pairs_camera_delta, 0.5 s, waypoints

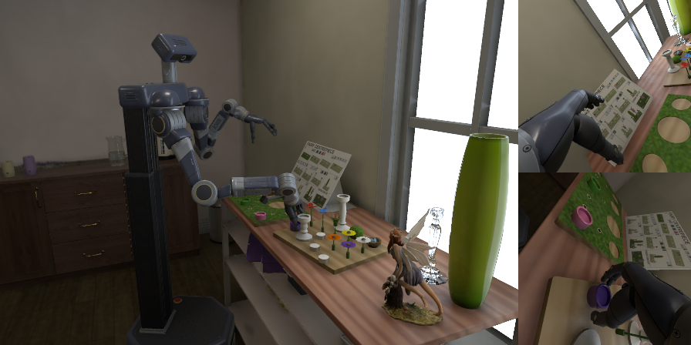R 150 211 1541, 31 92 25, -2 -25 97, 60, tips 15 9 124, 24 84 125, 6 84 125, -10 41 66, -21 39 59. L 24 -179 1896, 35 92 17, -91 30 27, 96, tips 15 12 123, 21 -106 124, 4 -106 125, -13 -107 122, -28 -104 102. Base. Camera 638, -2 -97 -25

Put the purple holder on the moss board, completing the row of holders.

R: position x=+0 y=+1 z=+0 rotation rx=+0.0 ry=+0.0 rz=+0.0 grip=-24 thumb thumb_x=+0 thumb_y=+12 thumb_z=+0 index index_x=+0 index_y=-12 index_z=+0 middle middle_x=+0 middle_y=-12 middle_z=+0 ring ring_x=+0 ring_y=+0 ring_z=+0 little little_x=+0 little_y=+0 little_z=+0 | L: position x=+0 y=+0 z=+0 | base forward=+0 left=+0 turn_left=+0.0
